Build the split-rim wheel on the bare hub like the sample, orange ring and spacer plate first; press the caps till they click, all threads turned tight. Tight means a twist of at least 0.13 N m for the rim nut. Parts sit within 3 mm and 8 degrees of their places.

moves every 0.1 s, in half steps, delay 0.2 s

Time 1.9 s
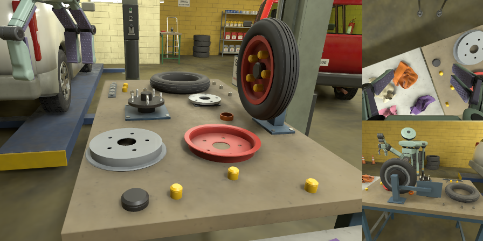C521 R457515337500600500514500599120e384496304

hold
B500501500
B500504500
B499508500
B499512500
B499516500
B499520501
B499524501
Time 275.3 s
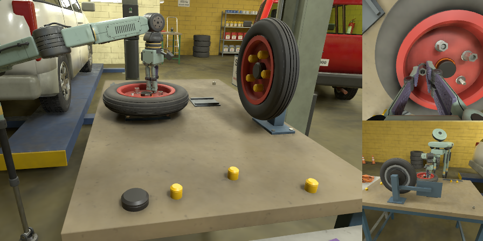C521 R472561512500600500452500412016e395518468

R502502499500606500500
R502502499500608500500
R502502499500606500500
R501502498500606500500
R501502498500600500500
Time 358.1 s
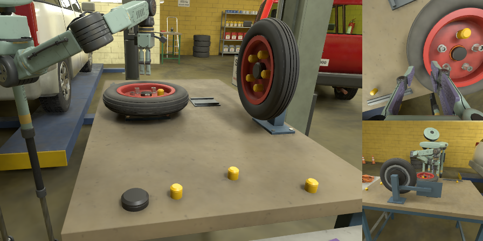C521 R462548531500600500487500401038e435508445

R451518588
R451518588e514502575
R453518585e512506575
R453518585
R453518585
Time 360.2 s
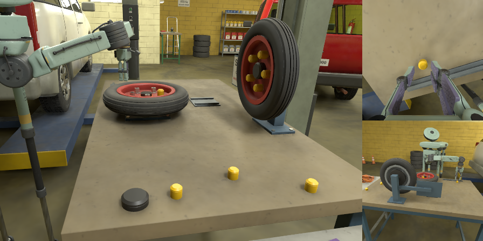C521 R425570598500600500487500401038e436513508

R499524498
R499522498
R500520500
R501512502
hold
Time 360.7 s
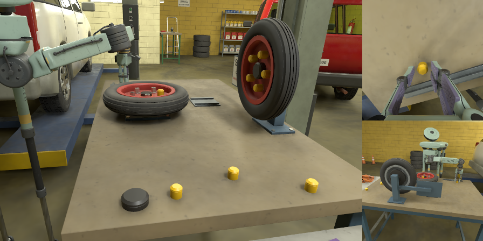C521 R425577597500600500486500401038e437516507

hold
hold
R500500500498500501475
hold
R500500500500500500500
hold
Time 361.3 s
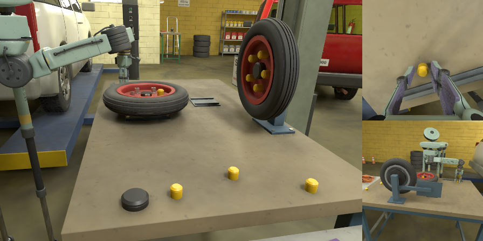C521 R425579598500600499486499401034e437517508

hold
hold
hold
hold
hold
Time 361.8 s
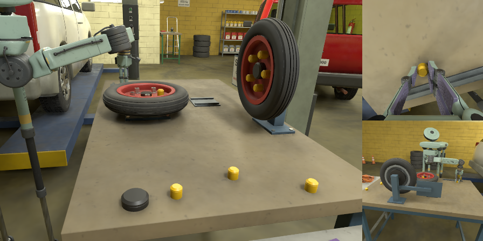C521 R425579598500600500486500401024e437517508

hold
R503476489
R509454473
R518446445e512478445
R527454422
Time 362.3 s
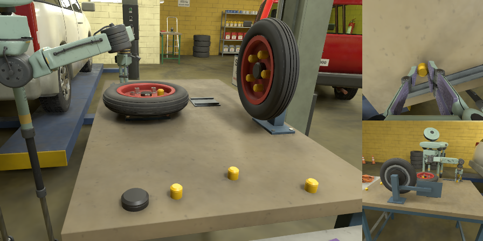C521 R425575596500600500486500401024e437516507

R531458409
R531460407
R531464407
R533464406
R531464409
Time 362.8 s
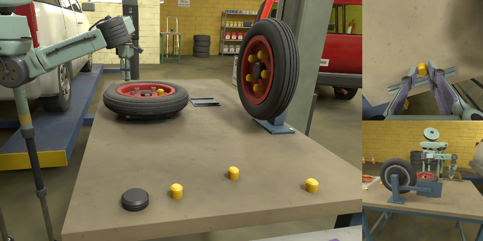C521 R434562571501600501486501401024e440508481

R533462406
R533462406e489496414
R533462406e486500417
R531464409
R531464409
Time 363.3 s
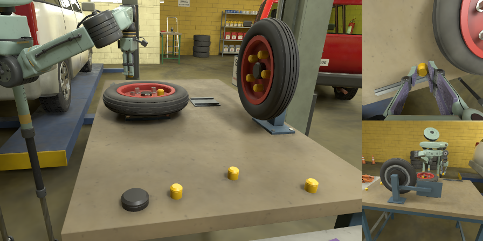C521 R441553548500600501486501401024e439506461

R533462406
R532464404
R532466404
R532476411e473514439
R525516425
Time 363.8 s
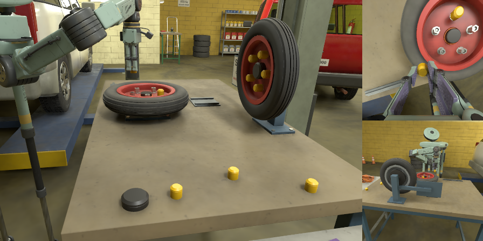C521 R450543523500600500486500401024e432505439

R518556445
R510564475
R504550493
R500528500
R500512500
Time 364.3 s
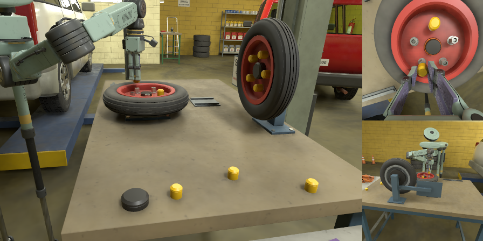C521 R455552508500600500486500401024e427514425

R500504500
hold
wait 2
R501504502
R501510502
R501514502
